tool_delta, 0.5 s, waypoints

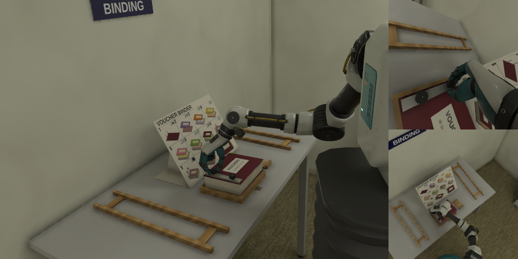R 21 600 1120, 1 100 0, -99 1 -16, 17, tips 14 32 123, 24 65 125, 6 63 124, -10 40 61, -21 40 55. Base. Camera 696, -3 36 93, 100 9 0

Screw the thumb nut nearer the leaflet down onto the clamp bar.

R502501499499500607485t503515495i498489496m500492496r500501496l500502496 B500500500
